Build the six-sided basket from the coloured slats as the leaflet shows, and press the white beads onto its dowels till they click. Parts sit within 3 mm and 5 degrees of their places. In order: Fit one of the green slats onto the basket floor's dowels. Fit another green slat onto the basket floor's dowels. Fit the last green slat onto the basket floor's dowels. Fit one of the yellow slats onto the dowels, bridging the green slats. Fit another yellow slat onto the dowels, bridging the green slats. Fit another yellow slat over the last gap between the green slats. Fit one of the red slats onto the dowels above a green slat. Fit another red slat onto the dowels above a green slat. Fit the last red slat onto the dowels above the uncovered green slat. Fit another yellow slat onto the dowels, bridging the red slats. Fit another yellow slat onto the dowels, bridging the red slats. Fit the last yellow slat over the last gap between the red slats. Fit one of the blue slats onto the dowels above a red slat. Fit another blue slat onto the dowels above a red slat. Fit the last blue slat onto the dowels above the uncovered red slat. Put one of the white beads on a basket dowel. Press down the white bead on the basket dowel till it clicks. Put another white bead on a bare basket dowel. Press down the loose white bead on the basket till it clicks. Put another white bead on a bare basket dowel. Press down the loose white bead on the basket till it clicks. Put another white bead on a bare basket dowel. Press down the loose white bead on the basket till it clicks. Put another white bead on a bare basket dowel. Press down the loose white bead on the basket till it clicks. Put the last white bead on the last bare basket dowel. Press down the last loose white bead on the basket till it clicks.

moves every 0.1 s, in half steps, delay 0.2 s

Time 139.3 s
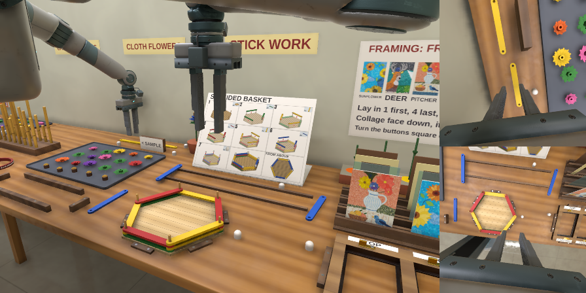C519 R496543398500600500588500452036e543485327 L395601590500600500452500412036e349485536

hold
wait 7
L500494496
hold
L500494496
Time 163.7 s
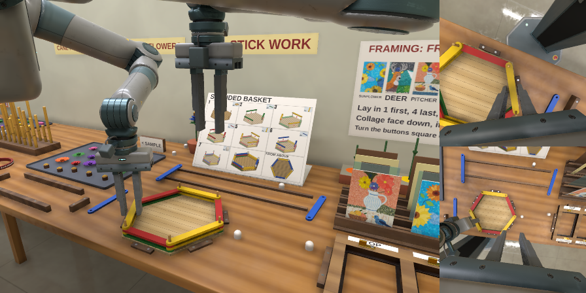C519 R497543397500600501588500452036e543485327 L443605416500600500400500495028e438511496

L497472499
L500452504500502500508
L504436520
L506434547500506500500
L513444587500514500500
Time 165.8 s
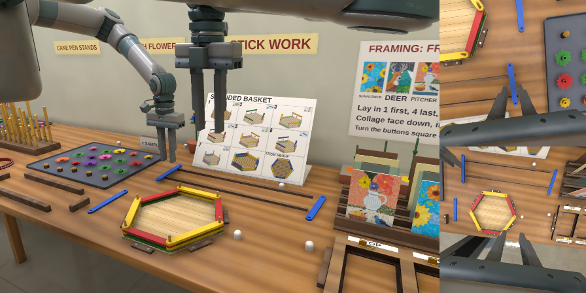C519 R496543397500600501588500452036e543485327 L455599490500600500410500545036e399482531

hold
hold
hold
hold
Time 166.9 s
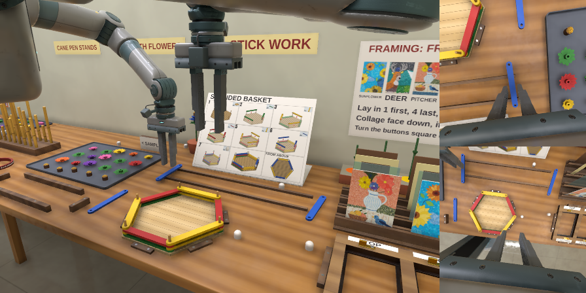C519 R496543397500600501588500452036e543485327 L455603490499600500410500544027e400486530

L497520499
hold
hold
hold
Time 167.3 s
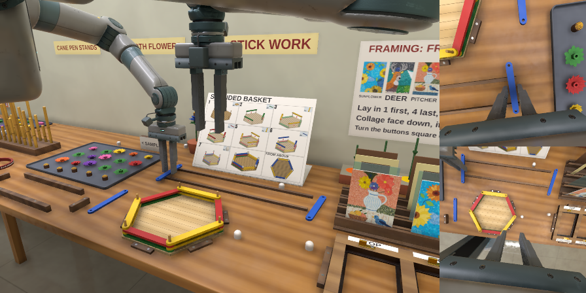C519 R496543397500600501588500452036e543485327 L455608490500600500410500545027e401489529

L499498498500500500473
hold
hold
L498498501
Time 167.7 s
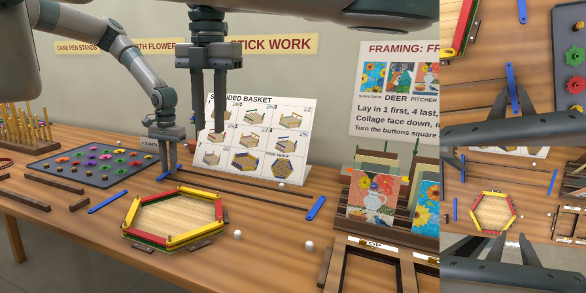C519 R496543397500600501588500452036e543485327 L455609490500600500410500545017e401489529

hold
hold
R510516509 L497476499
R524536518 L499452492502496499500
R546564534500498500500 L499424470502486499500
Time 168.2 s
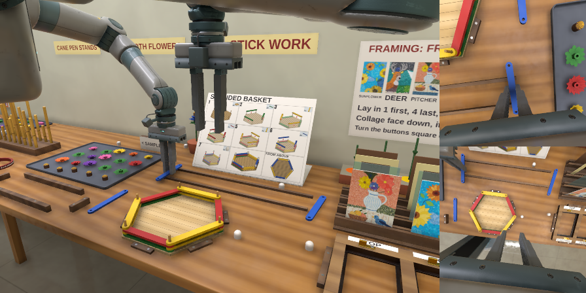C519 R497544398500600500588500452036e543485327 L455607490500600500410500544017e401489530

R560584543 L500410440500472500500e515456500
R563588544500498500500 L501418399500452500500
R557580540499498498500 L504436363500434500500
R545562532 L503464340498422501500
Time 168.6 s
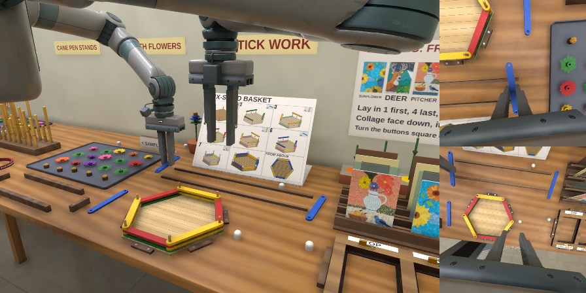C519 R505555404499600500588501453036e542491328 L456595482500600500405500532017e402483530

R531546524501498497500 L503482327498416501500
R521528515 L504492324498414501500
R512518508 L503496322500412500500
L504498324500412500500e602584404
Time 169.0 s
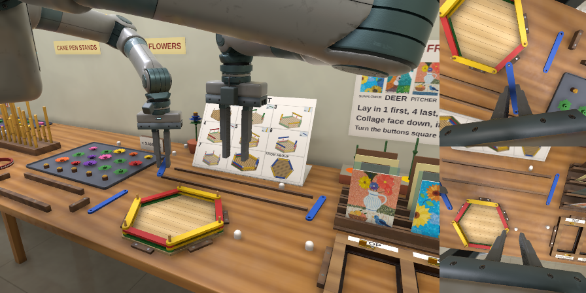C519 R512565409500600500589500454036e541496329 L457591452500600500402500482017e416491522

L501500323500412500500
L502500325499412498500
L502500325499414498500
L503500333499420498500
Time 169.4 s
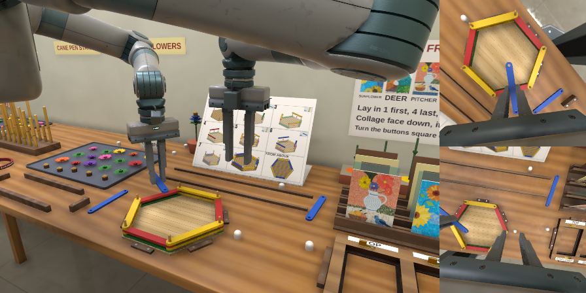C519 R513566409500600500589500454036e541496329 L457591427499600501418500443017e432505505

L503504344499430498500
L502512368498448501500
L501518394497466499500
L498524430
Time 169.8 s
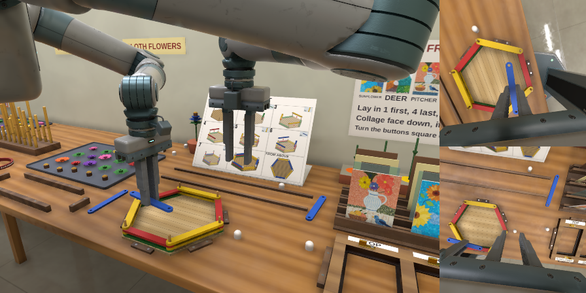C519 R513566409500600500589500454036e541496329 L458592399499600500449500414017e443519484

L497526458499492498500
L497524482
L497518493
L499510498
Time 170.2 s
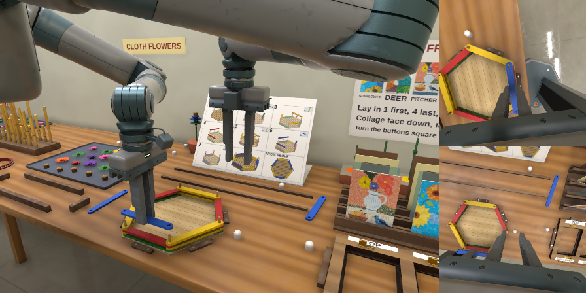C519 R513566409500600500589500454036e541496330 L458596392500600500454500411017e444525475

hold
hold
hold
hold
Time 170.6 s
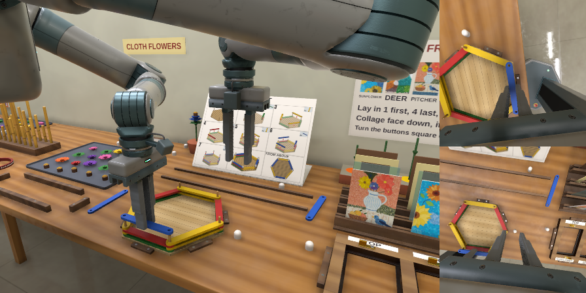C519 R513566409500600500589500454036e541496329 L459597392500600500454500411017e444525475

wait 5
R496498501
R495498504
hold
hold
hold
hold
L496500500e503494501
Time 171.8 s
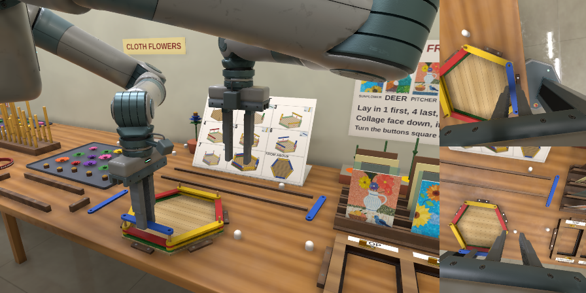C519 R512566409500600500589500454036e541496330 L459597392500600500454500411017e444525475

L496502500
L496504500
L497506499
L498508501
L498510501
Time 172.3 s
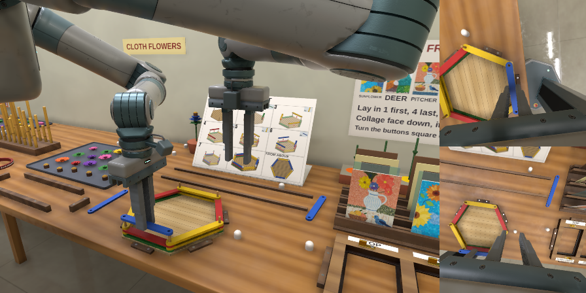C519 R512566409500600500589500454036e541496330 L458598392500600500454500411017e444525475

L496512501
L496514500
L496514500
L497514499
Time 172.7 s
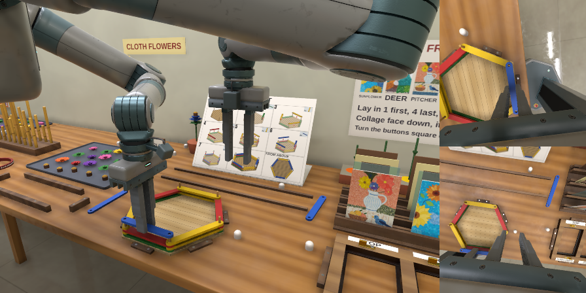C519 R512566409500600500589500454036e541496330 L458601392500600500454500411017e444526475

L498514501
L498510501
L498506501
hold
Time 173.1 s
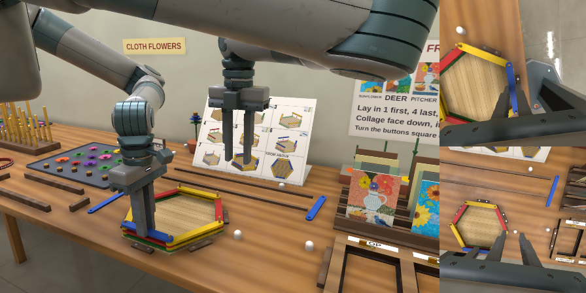C519 R512566409500600500589500454036e541496330 L458603392500600500454500411017e443527474

hold
L498500501500500500511
hold
hold
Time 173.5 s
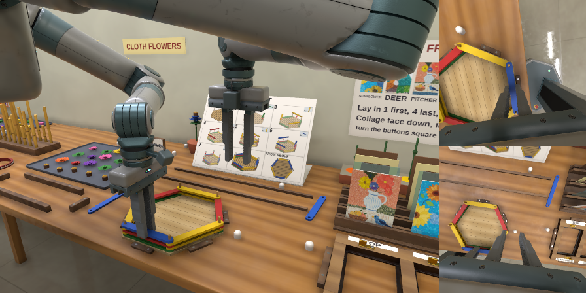C519 R512566409500600500589500454036e541496330 L458603392500600500454500411028e443527474

hold
hold
L497484499
L498462501500500500508
L491444514
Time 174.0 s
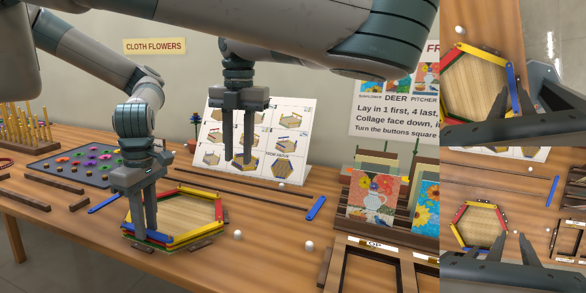C519 R512566409500600500589500454036e541496330 L458603392500600500454500411028e443527474

L480434538
L465440576500498500500
L452452613500496500500
L441468639500492500500e424458635
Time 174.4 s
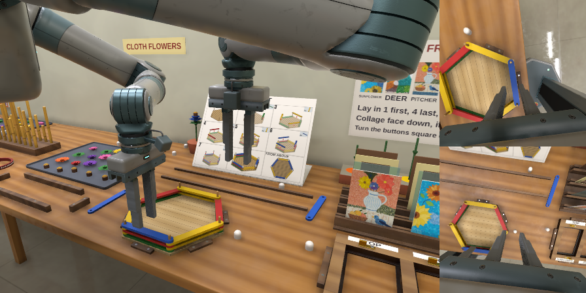C519 R512566409500600500589500454036e541496330 L456594397500600500454500411036e443523480

L434480655501490502500
R484500504 L433486657501488502500
R465506509 L434488659501488502500
R432514523 L435490661500488500500
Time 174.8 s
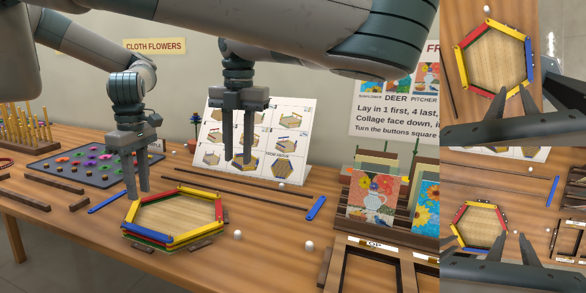C519 R512566410500600500589500454036e541496330 L447590420500600500459500409036e428516503

R395524535 L435490663500488500500
R368532546e482548608 L435492663502488499500e335432610
R351536552 L435492663502490499500
R343538555 L434492659503490501500
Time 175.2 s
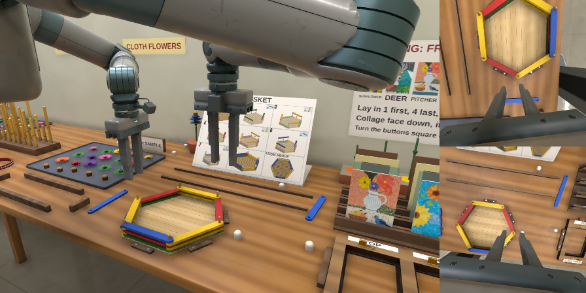C519 R498569414500600500589500454036e540502341 L437588447500600499465499406036e403508523

R340540552 L431492658501488502500
R340540552 L429490657501488502500
R340538552 L429490657500488500500e320430528
R340538552 L426490656502488499500e327430514
